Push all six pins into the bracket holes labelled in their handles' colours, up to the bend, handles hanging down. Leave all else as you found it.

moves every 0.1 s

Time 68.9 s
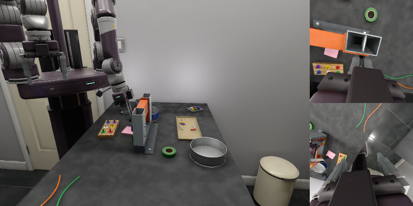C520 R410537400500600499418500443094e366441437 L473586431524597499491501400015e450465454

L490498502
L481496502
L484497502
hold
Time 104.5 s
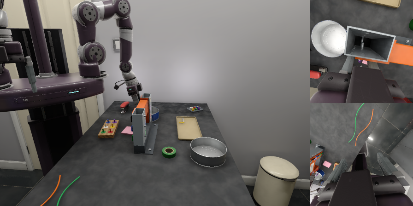C520 R405537363500600499418500443094e361440400 L477594487525597497492499400040e459469486

L499493500
L497489500
L487493502500500496500
L479500503500500493500
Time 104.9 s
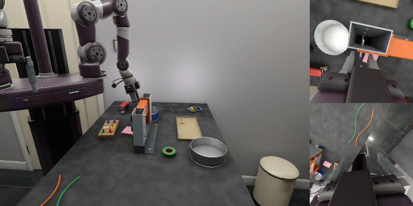C520 R405537363500600499418500443094e362440400 L474592488529596497492499400040e455467487

L485509502
L495515500500500499500
L501515499
L501512499
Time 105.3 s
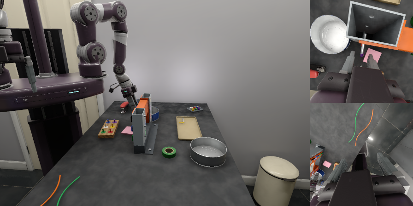C520 R405537364500600499418500443094e361440400 L472598488532595497491499400040e454473491

L500506499
hold
L499499500
hold
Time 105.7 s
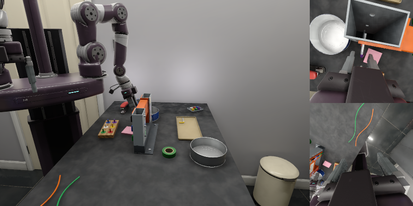C520 R405537363500600499418500443094e362440400 L472599488532595497491500400040e454475491

L500500500500500500460
hold
hold
hold
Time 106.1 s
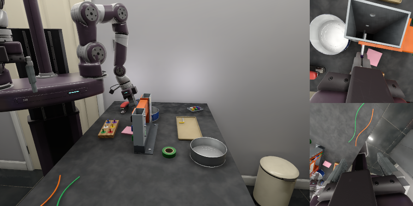C520 R405537363500600499418500443094e361440400 L472599488532595497491499400008e454475491

L499499500500500500524
hold
hold
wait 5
L500500499
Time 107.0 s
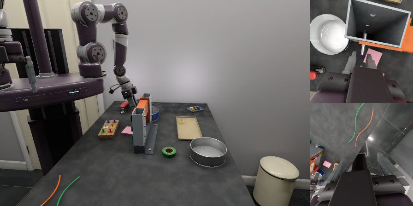C520 R405537363500600499418500443094e361440400 L472599488532595497491499400032e454475491

hold
L500499500
hold
hold
L500500500500500500492
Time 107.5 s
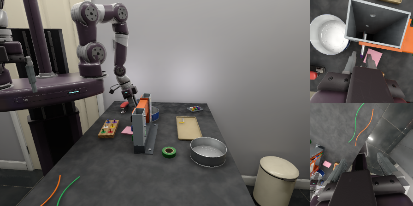C520 R405537363500600499418500443094e361440400 L472599488532595497491499400032e454475491

L501499500500500500468
L501499500
hold
hold
hold
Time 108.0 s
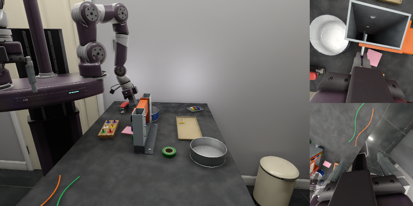C520 R405537363500600499418500443094e361440400 L472599488531595497491499400007e455475491

L500498500500500502500
L503497500500500505500
L508497499501500505500
L513498498501500504500
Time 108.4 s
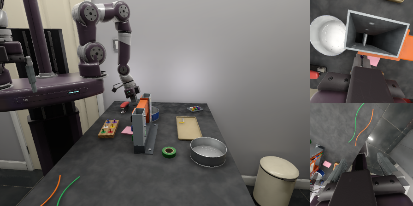C520 R405537363500600499418500443094e361440400 L475598488525597498491500400007e458473489

L512499498
L509499499
hold
L502499500
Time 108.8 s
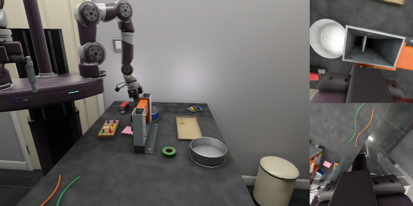C520 R405537364500600499418500443094e361440400 L478598488523597497491499400007e461473487

hold
hold
L500500500500500500500
hold
hold
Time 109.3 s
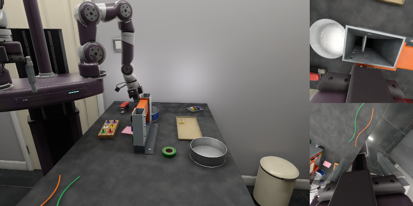C520 R405537363500600499418500443094e361440400 L478598488523597497491499400007e461473487

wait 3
L500499500
hold
L500499500500500500510
L500499500500500500507
hold
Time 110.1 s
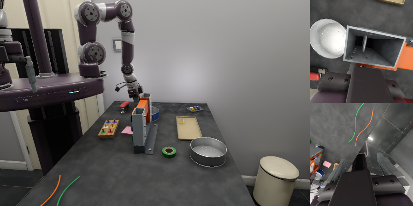C520 R405537364500600499418500443094e362440400 L478598488523597497491499400015e461473487

L493499499500500499500
L483497501500500498500
L483496501
L491497500
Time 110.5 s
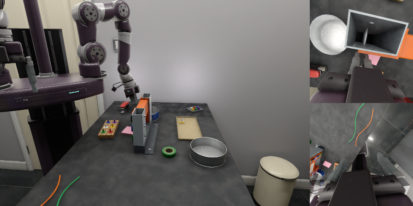C520 R405537363500600499418500443094e362440400 L473597488525597497491499400014e457472489

hold
L499500500500500500500
L500500500500500500486
hold
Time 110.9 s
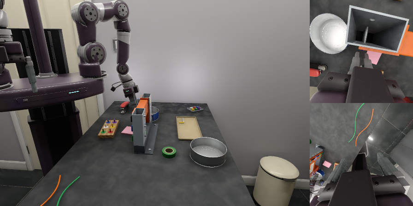C520 R405537363500600499418500443094e362440400 L472597488525597497491499400014e456472489

hold
hold
L500499499
L506499499
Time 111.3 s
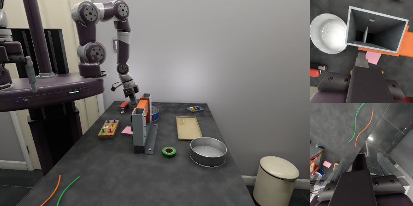C520 R405537363500600499418500443094e361440400 L473597488525597497491499400000e457472489

L511499499
L510500499
L506500499
L505499500
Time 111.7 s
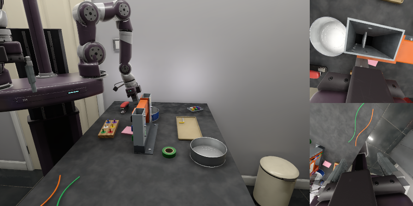C520 R405537364500600499418500443094e361440400 L475597488524597497491499400000e459472488

hold
hold
hold
L501500501
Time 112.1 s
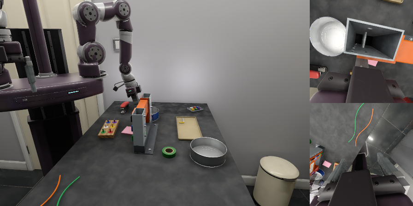C520 R405537364500600499418500443094e361440400 L475597488524597497491499400000e459472488

L496499503500499499500
L491492515500493500500
L489484531499486502520
L491480546498476504500
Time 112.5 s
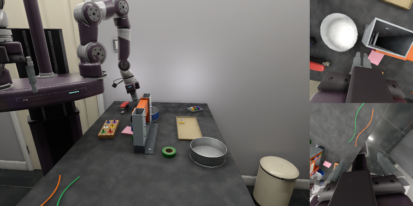C520 R405537363500600499418500443094e362440400 L472592497523597499507498400020e456468492

L497481556499468504500
L507484556500464504500
L515487550500463504500
L524491541501462503500
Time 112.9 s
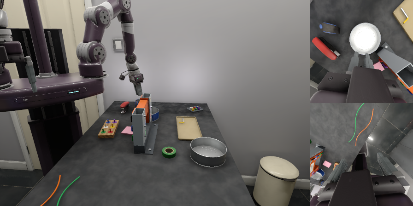C520 R405537364500600499418500443094e361440400 L476587520515599509557498418020e458462502

L532495532502462502500
L540500520503463500500
L547505509503463499500
L552510496504465498500
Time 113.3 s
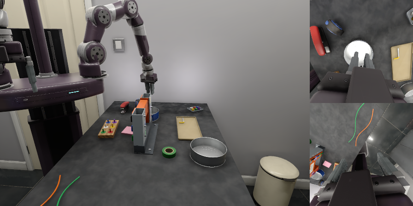C520 R405537364500600499418500443094e361440400 L495588528506598518592502461020e466468498

L555515487504468498500
L554519480504474497500
L552522474504480497500e536532480
L549524470502488498500
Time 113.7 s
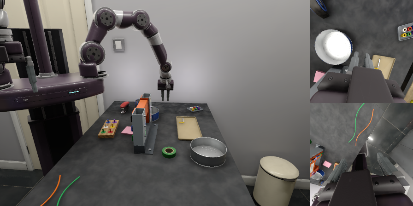C520 R405537364500600499418500443094e361440400 L518598519500597525600501496020e481482488

L548525468501495498500
L545527467
L541529467
L533529471
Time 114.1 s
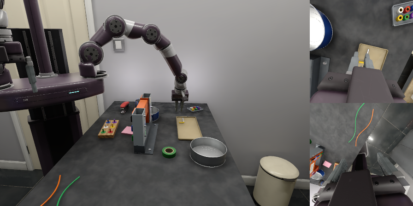C520 R405537363500600499418500443094e361440400 L537610505499597526600501499020e494498480

L525528477
L515524485
L508518492
L503509497
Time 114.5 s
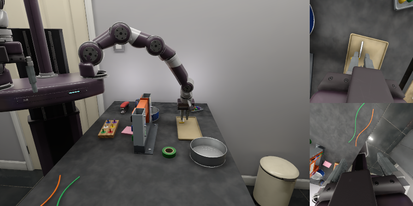C520 R405537363500600499418500443094e361440400 L544620499500597526600500499020e499511476

hold
hold
hold
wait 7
L498498501
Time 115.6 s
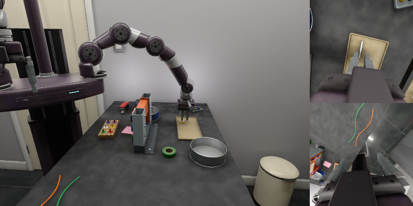C520 R405537363500600499418500443094e361440400 L544620499501597526600500499020e499511476

hold
hold
hold
L497502501
L495505502500501501500
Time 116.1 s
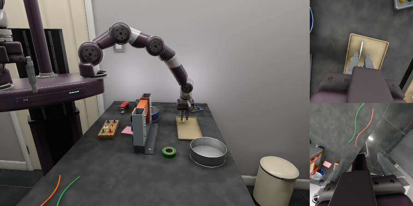C520 R405537363500600499418500443094e361440400 L543621500501597526600500499020e499511476

L496507502
L498506501
L499506500
L499505500
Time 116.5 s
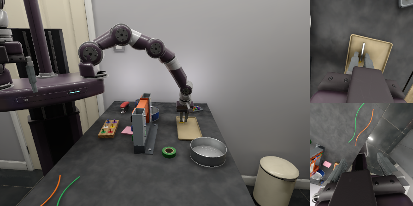C520 R405537363500600499418500443094e361440400 L542624500500597526600501498020e499514476

L499502500
hold
hold
L499500500
L499499500500500500480
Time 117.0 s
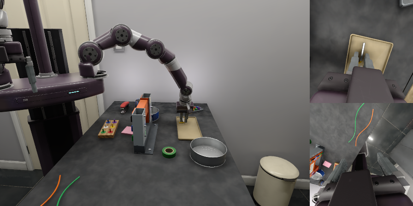C520 R405537363500600499418500443094e361440400 L542624500500597526600501498020e499515476

hold
hold
hold
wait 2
L492483503499504500500
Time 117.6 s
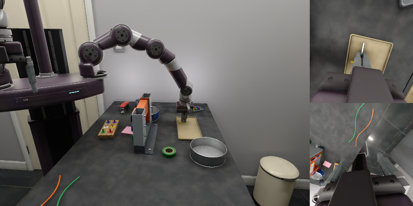C520 R405537363500600499418500443094e361440400 L543624500500597526600501498007e499515476

L484466506498509501500
L473457510498513501500
L463456513498516502500
L456458515498517502500
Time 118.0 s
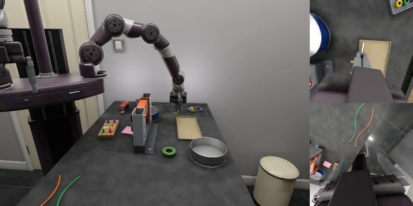C520 R405537363500600499418499443094e361440400 L532608504504597523598501479007e492494480

L452461516498517502500
L450464515498518503500
L448467514498519503500
L447469513498520502500
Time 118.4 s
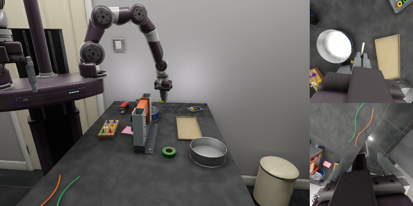C520 R405537363500600499418499443094e362440400 L511593510508598518588501453007e477474486

L445471510498521501500
L445475507499522501500
L444478504499524501500
L443481498499528500500
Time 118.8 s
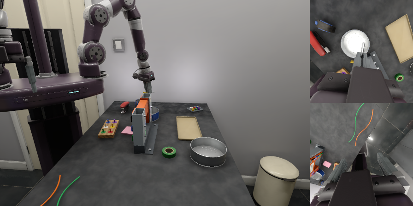C520 R405537363500600499418500443094e362440400 L487581513513598512567499426007e464458493

L443485490500531499500
Re500499500 L451490476500534498500e460489494
L460497464501534498500
L476504460501531498500
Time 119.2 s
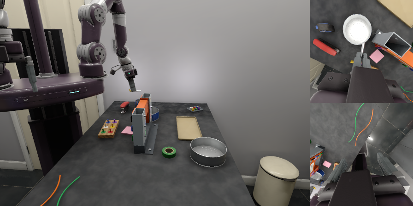C520 R405537364500600499418500443094e362440400 L466577504521598503524498403007e448452492

L492508462501527497500
L502508472500520498500
L507506483500512498500
L505504492500506499500
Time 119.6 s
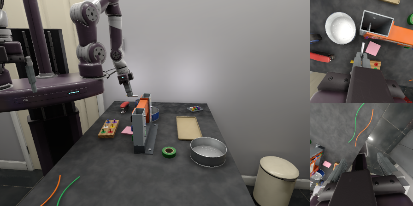C520 R405537363500600499418500443094e362440400 L466580492524597498493499400007e447455487

hold
L499499499
hold
hold
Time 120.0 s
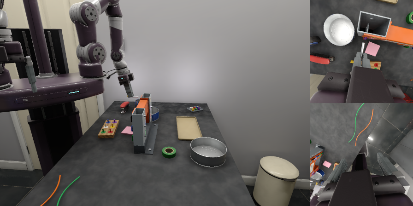C520 R405537363500600499418500443094e362440400 L466581491525597497492499400007e447456487

hold
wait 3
L503503495500501499500
L507506491
L509504492
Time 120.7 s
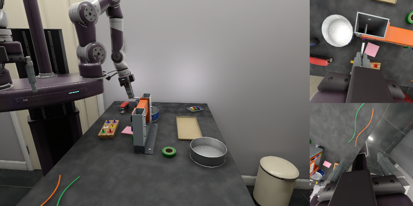C520 R405537364500600499418500443094e362440400 L468582489525597497491499400007e448457486

L508500496
L505499498
hold
L499499500
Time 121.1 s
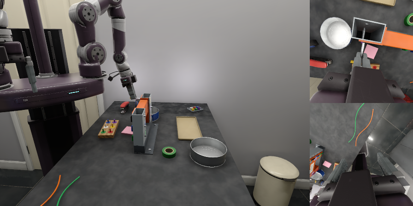C520 R405537363500600499418500443094e362440400 L470583488525597497491499400007e450458485

hold
hold
hold
L500499500
L501499501
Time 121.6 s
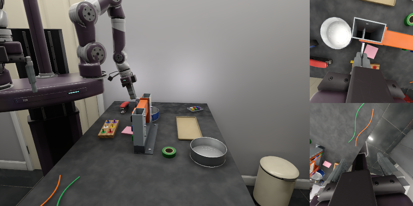C520 R405537363500600499418500443094e362440400 L470583488525597497491499400007e450458485

L501499500
L502499500
L503499499
L504499499
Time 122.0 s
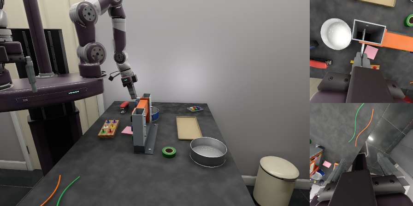C520 R405537363500600499418500443094e362440400 L471582488525597497491499400007e451458485

hold
hold
hold
hold
hold
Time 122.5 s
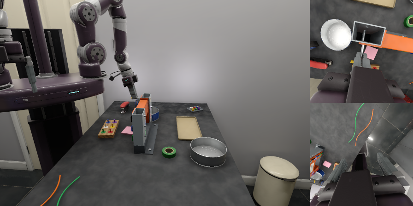C520 R405537363500600499418500443094e362440400 L472582488525597497491499400007e451458485

L505499499
L511499499
L512500498
L511500499
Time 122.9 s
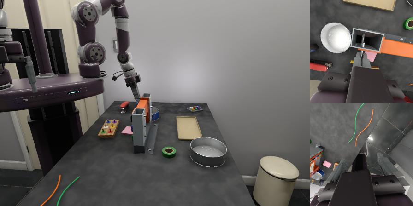C520 R405537363500600499418500443094e362440400 L476582488525597497491499400007e454458484

L506499499
L501499499500500500533
hold
hold
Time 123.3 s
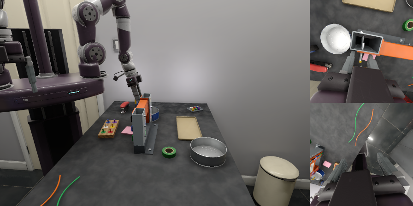C520 R405537363500600499418500443094e362440400 L477582488525597497491499400040e455458483

hold
L500499500
L500493500
L497489500500500499500
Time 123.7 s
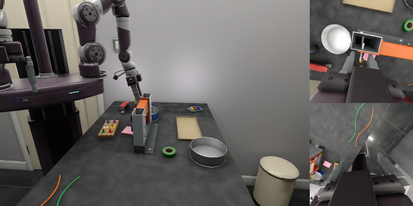C520 R405537363500600499418500443094e362440400 L477581488525597497491499400040e455457483

L487493501500500496500
L479500502500500493500
L484508501499500495500
L495514500
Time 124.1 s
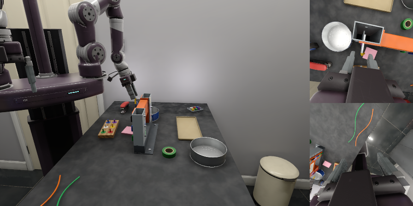C520 R405537363500600499418500443094e362440400 L471582488532595496491499400040e448458486

L500516500e509515509
L501512500501500500500e508512507
L500506500
L499501499
